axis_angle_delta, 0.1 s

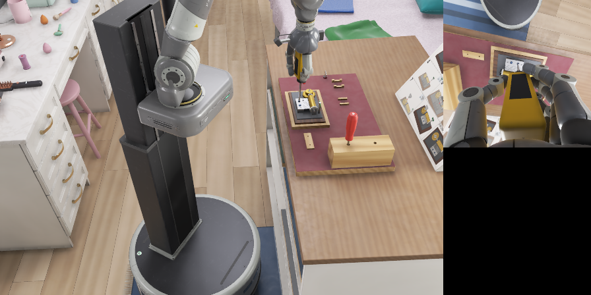R 316 354 200, -1 1 -100, -64 77 1, 37, tips 0 -27 176, 30 18 176, 0 33 178, -30 20 176. Base. Camera 776 -868 1066, -41 61 -68, 86 51 -6

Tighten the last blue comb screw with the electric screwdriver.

position: 0.0 0.0 0.3; rotation: -0.01 0.01 1.00 1.5; gripper: 2.1; thumb: 0.0 1.2 -0.4; index: 0.0 0.2 0.1; middle: 0.0 -2.1 -0.6; ring: 0.0 0.0 0.0
base: 0.0 0.0 0.0
